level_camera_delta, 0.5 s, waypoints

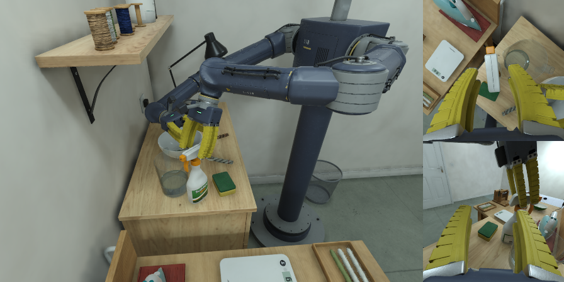R -70 431 689, 73 1 -68, -68 1 -73, 85. L -61 417 553, -28 90 -32, -75 0 66, 59. Camera 625, -1 56 83, 100 2 0

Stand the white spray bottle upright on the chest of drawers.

R500500500500500500499 L504479505500500500514
